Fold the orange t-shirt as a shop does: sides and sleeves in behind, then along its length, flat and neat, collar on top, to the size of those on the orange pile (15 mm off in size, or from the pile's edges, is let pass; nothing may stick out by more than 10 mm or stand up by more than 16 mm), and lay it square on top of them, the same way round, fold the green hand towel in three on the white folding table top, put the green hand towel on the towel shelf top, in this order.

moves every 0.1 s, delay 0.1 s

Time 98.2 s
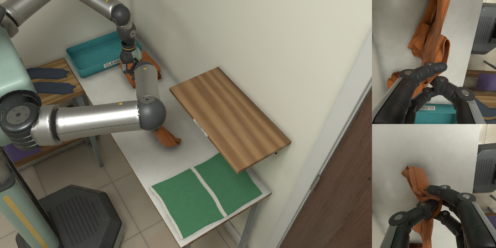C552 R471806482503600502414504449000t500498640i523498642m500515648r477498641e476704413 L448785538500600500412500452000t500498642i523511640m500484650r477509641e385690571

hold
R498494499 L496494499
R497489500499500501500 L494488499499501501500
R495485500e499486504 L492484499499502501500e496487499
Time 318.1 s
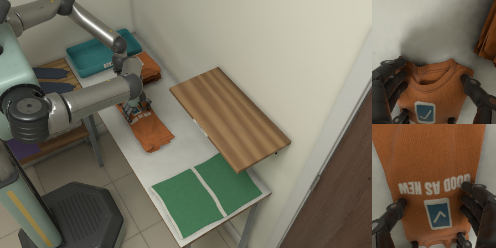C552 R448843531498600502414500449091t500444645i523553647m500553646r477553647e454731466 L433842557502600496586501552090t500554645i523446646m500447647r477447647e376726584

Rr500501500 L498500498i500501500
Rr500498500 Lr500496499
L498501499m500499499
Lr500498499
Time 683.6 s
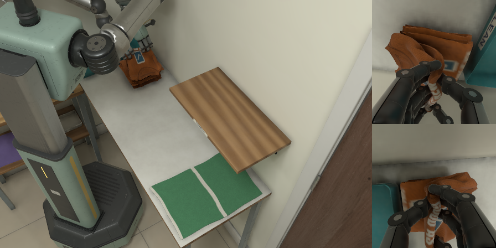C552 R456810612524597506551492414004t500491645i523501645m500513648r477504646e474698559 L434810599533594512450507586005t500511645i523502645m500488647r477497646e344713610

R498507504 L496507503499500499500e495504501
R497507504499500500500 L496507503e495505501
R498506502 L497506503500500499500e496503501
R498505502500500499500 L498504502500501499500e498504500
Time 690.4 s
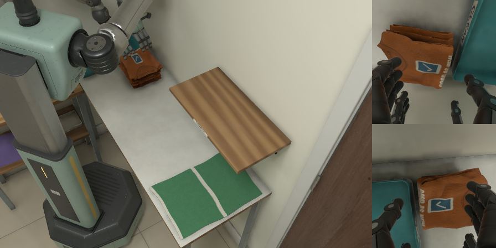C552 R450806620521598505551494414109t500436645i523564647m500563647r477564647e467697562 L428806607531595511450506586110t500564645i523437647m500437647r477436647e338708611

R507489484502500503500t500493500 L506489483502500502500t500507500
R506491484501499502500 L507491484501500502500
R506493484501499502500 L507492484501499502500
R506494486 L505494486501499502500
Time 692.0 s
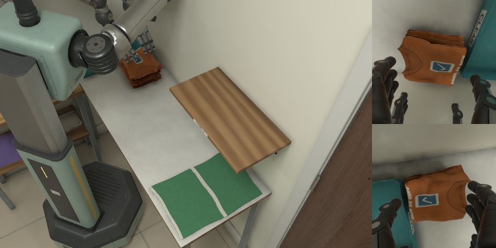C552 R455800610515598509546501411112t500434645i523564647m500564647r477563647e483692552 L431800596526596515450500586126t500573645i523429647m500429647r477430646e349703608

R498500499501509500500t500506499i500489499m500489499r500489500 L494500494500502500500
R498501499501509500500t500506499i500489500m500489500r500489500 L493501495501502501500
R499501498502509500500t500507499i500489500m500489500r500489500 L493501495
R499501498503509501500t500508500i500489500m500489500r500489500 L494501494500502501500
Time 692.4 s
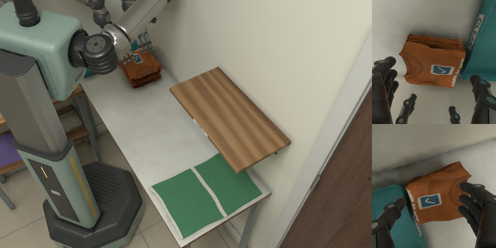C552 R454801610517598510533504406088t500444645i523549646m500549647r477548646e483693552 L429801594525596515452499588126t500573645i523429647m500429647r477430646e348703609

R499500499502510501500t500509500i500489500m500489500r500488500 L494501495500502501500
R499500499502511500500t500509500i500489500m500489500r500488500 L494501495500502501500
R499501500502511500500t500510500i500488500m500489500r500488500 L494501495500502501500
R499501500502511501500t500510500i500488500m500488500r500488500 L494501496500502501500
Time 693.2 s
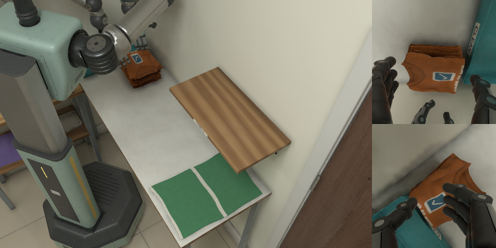C552 R454802610518598511500511401040t500464645i523521647m500522647r477520647e484697552 L424803591523596514458497591126t500573645i523429647m500429647r477430646e346704609

R501502501502512502500t500512500i500495500m500494500r500495500 L496502496500503501500
R502502501502512502500t500512500i500495500m500495500r500496500 L496502497
R502502501503512501500t500512500e498503502 L496502497500502500500
R502502501503513501500t500510500i500499500m500499500r500499500 L496503497500503501500
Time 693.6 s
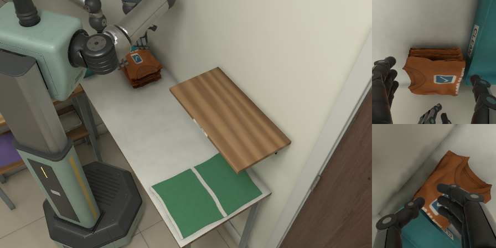C552 R455804610517598510481514403018t500477645i523513647m500513647r477512647e484699552 L423804590522597513461497592126t500573645i523429647m500429647r477430646e346704609

R501502501502513501500t500504498i500497499m500497499r500497499 L496503497
R502502501502512501500t500502500i500499500m500499500r500499500 L497502497501502501500
R502502502503512502500t500504500 L497502497501502501500
R502503502503512502500t500503499i500499499m500498499r500499499 L497501497500502501500
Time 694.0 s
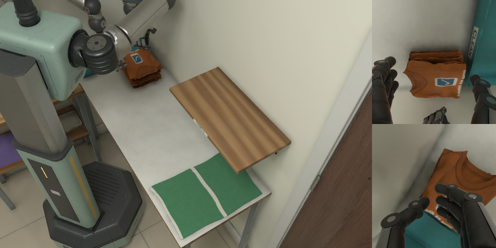C552 R456805611518598510463517409010t500484645i523511647m500511647r477511646e484700553 L421805589521597513465495593126t500573645i523429647m500429647r477430646e346705609

R502503501502512501500t500508497i500496498m500496498r500496498 L497501497500503501500
R501503501502512501500t500502500i500501500m500501500r500501500 L497501498
R501503501502512501500t500502500i500499500m500499500r500499500 L498501498500501500500
R502503500503511501500t500504499i500498500m500498500r500498500 L498501498500501500500
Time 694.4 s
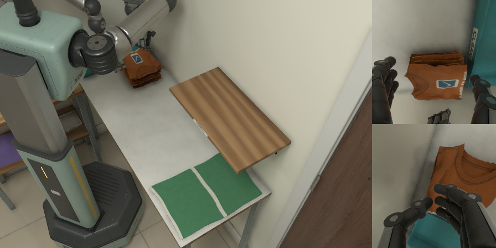C552 R457807612518598510446518418003t500489644i523509646m500509646r477509646e485703553 L420806588521597512467495594126t500573645i523429647m500429647r477430646e346705609

R501503500503511501500t500499501i500501501m500501501r500501501 L498501498
R501504500502511501500 L498501498501501500500
R501504501502510501500 L498501498501502500500
R501503501502509501500
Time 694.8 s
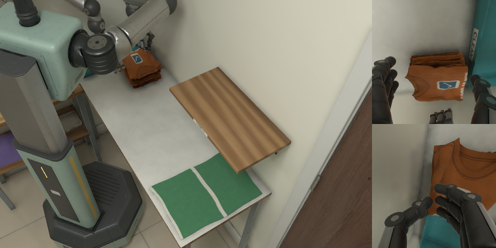C552 R458809613518598511433520429004t500489644i523510647m500510647r477510646e485705553 L420807587521597513469494595126t500573645i523429647m500429647r477430646e346705609

R501503501502509500500i500501500m500501500r500501500 L498500499500501500500
R500503500502509500500 L498500499
R500503500502509501500 L498500499500501500500e500499500
R500503500502508501500 L499500499e502496499
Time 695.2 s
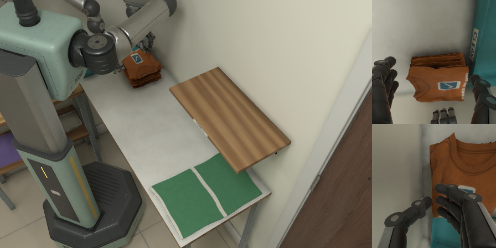C552 R459811614519598511423522440005t500488645i523511647m500511647r477511647e485707553 L419807587521597512471494595126t500573645i523429647m500429647r477430646e346705609

R500503500502507501500e497504502 Le500500500
R501503500502506500500 L499500498500501500500
R501501500501505500500
R500501499500503500500
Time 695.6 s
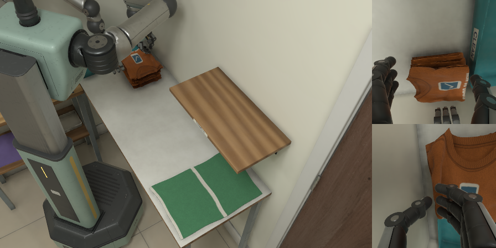C552 R459812614519597512418522448005t500488645i523511647m500511647r477511647e485709553 L419807587521597512472494596126t500573645i523429647m500429647r477430646e346705609

hold
hold
R499499499
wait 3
R498499499
hold
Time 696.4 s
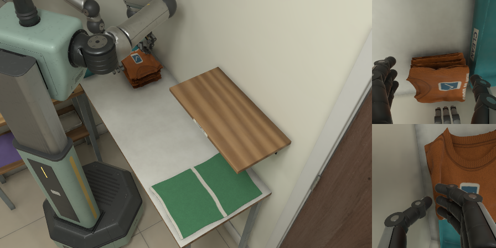C552 R459813614519597511416522450005t500488645i523511647m500511647r477511647e485709553 L419808587521597512472494596126t500573645i523430647m500429647r477430646e346705609

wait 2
R499500499
R499503500
R500504500
R500505499501500500500
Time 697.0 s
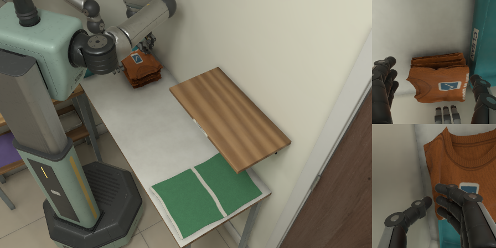C552 R459813614519597511416522450005t500488645i523511647m500511647r477511647e484710553 L419808587521597512472494596126t500573645i523429647m500429647r477430646e346705609

R499505499
R499504499
R499504499
R500504499
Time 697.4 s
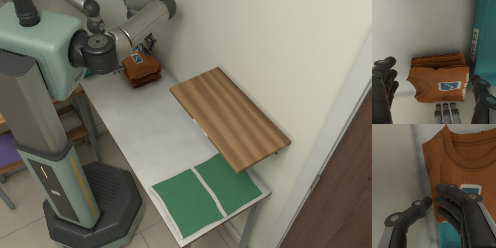C552 R459816614519597512416523450005t500488645i523511647m500511647r477511647e484711553 L419808587521597512472494596126t500573645i523429647m500429647r477430646e346705609

R500504499
R500504500
R500505499
R500505499
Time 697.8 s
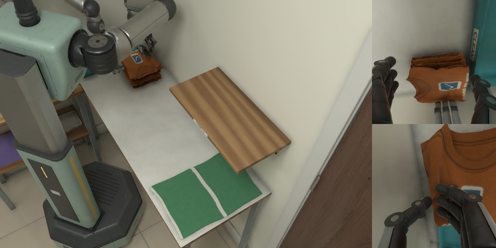C552 R459818614519597512416523450005t500488645i523511647m500511647r477511647e484712553 L419808587521597512472494596126t500573645i523429647m500429647r477430646e346705609

R500504499
R500504500
R500504500
R500504500
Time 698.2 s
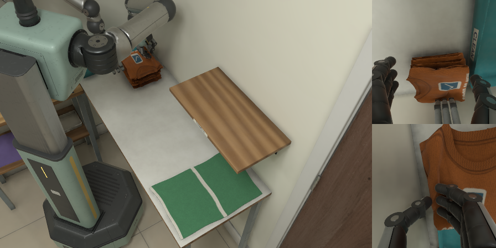C552 R460820615519597512416523450005t500488645i523511647m500511647r477511647e484714554 L419808587521597512472494596126t500573645i523429647m500429647r477430646e346705609

R501504500
R501504500
R500504500
R500504499
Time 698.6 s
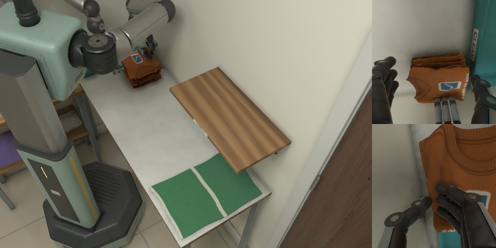C552 R460822615519597512416523450005t500488645i523511647m500511647r477511647e483715554 L419808587521597512472494596126t500573645i523429647m500429647r477430646e346705609

R500504499
R500505500
R500505500
R500504500
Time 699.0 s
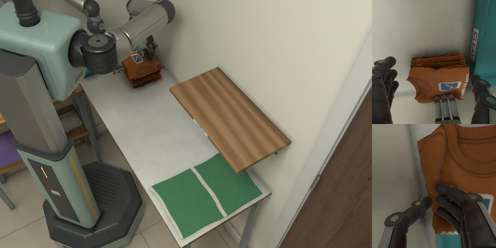C552 R460825615519597512416523450005t500488645i523511647m500511647r477511646e483717554 L419808587521597512472494596126t500573645i523429647m500429647r477430646e346705609

R500504499
R500505499
R500504499
hold
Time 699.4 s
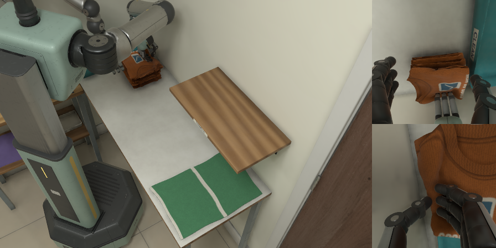C552 R461827615519597512416523450005t500488645i523510646m500510647r477510646e483718554 L419808587521597512472494596126t500573645i523429647m500429647r477430646e346705609

R500499499i500502501r500502501
hold
Rm500502500
Ri500502501r500502501
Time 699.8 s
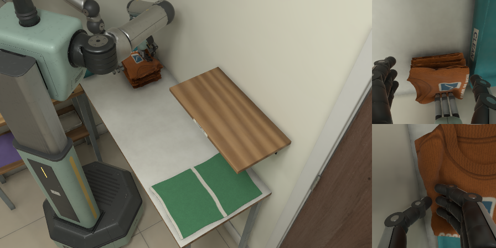C552 R461826615519597512416523450005t500488645i523510646m500510646r477510646e483718554 L419808587521597512472494596126t500573645i523429647m500429647r477430646e346705609

hold
Ri500503501
R499499499m500501501r500502501
R499494499r500503501
R499490498
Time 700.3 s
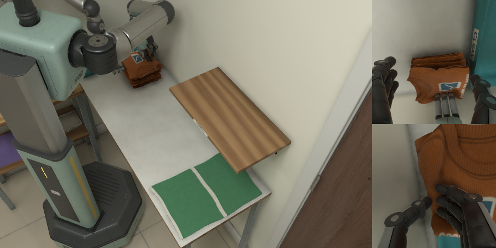C552 R460826615519597512416523450006t500488645i523511647m500511646r477511647e483718554 L419808587521597512472494596126t500573645i523429647m500429647r477430646e346705609

R499488498r500502501
R499487499i500499500m500499500r500499500
R498487499
R497487499499500500500
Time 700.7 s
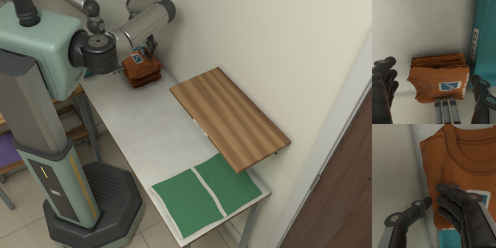C552 R460822615519597512416523450007t500488645i523512647m500512647r477513647e484715554 L419808587521597512472494596126t500573645i523429647m500429647r477430646e346705609

R497487501
R495486503
R493486505
R492488507
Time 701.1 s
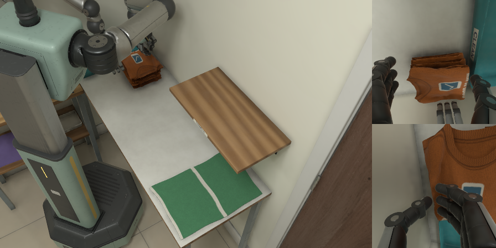C552 R459816616519598511416522450006t500488645i523511647m500511647r477512647e483712554 L419808587521597512472494596126t500573645i523429647m500429647r477430646e346705609

R492490508
R492492509
R492493509
R492496508
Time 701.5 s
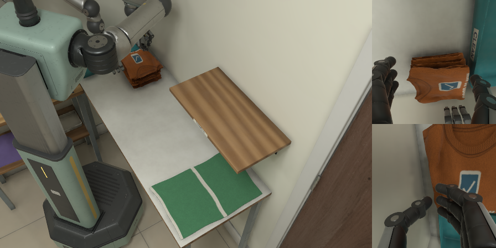C552 R456812620519598511416522450006t500488645i523511647m500511647r477512647e480711556 L419808587521597512472494596126t500573645i523430647m500429647r477430646e346705609

R491497507
R491498507
R492498507
R494498505
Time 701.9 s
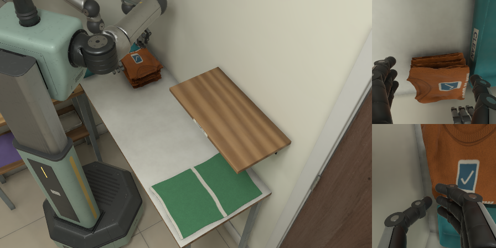C552 R452811624519598511416522450006t500488645i523511647m500511647r477512647e475711559 L419808587521597512472494596126t500573645i523429647m500429647r477430646e346705609

hold
hold
hold
hold
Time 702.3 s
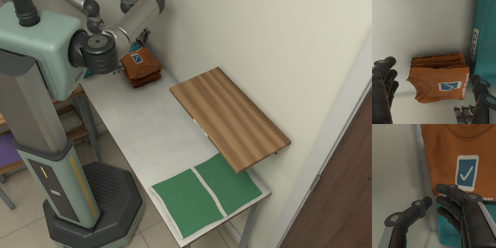C552 R451811625519598511416522450006t500488645i523511647m500511647r477512647e473711560 L419808587521597512472494596126t500573645i523429647m500429647r477430646e346705609

hold
R500499499
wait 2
R500501499
R500503499
R500504499
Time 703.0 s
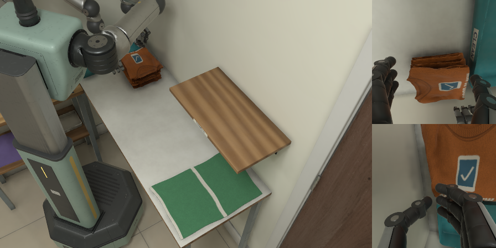C552 R451811625519598511416522450006t500488645i523511647m500511647r477512647e473711560 L419808587521597512472494596126t500573645i523429647m500429647r477430646e346705609

R499504499
R499505499
R499505499
R500505499
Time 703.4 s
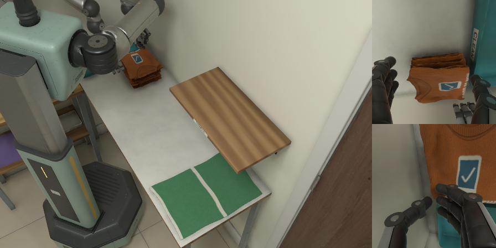C552 R451814625519598511416522450006t500488645i523511647m500511647r477512647e473712560 L419808587521597512472494596126t500573645i523429647m500429647r477430646e346705609

R500505499
R500505499
R500504499
R500504499
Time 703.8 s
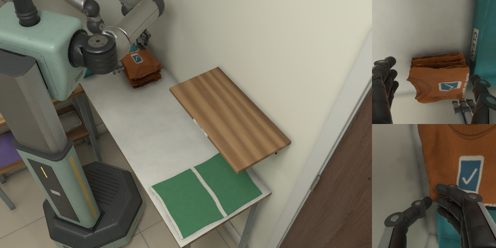C552 R452816625519598511416522450006t500488645i523511647m500511647r477512647e473714560 L419808587521597512472494596126t500573645i523429647m500429647r477430646e346705609

R499505499
R500505499
R500504500
R500504500501500500500
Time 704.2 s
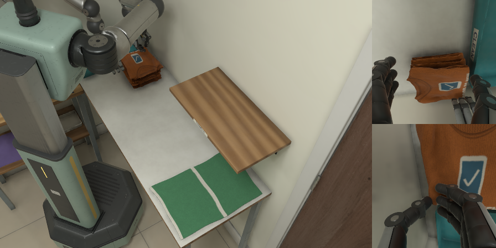C552 R452818626519597511416522450006t500488645i523511647m500511647r477512647e472715561 L419808587521597512472494596126t500573645i523429647m500429647r477430646e346705609

R500505500
R501505500
R501504500
R501504500
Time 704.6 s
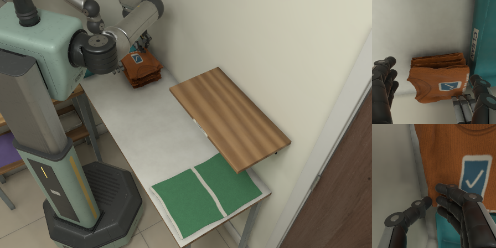C552 R452821626519597512416523450006t500488645i523511647m500511647r477512647e472717561 L419808587521597512472494596126t500573645i523429647m500429647r477430646e346705609

R500505500
R500505499
R500505499
R501504499
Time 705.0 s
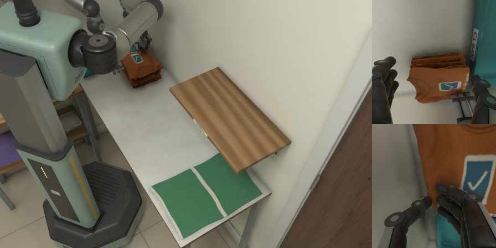C552 R452824626519597512416523450006t500488645i523511647m500511647r477511647e471718561 L419808587521597512472494596126t500573645i523429647m500429647r477430646e346705609

R500504499
R500505500
R500505500
R501505499
